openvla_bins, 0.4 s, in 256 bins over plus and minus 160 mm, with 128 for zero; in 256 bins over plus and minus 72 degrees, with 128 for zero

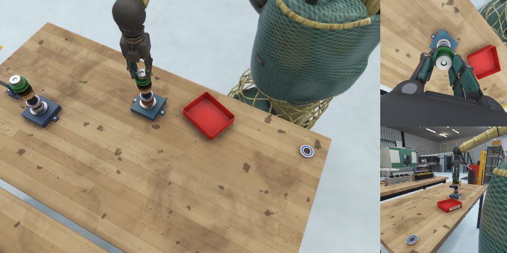R -165 -189 952, -1 49 87, 100 8 -3, 36. Camera 966, 1 -49 -87

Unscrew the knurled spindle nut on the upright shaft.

129 128 128 129 99 77 55
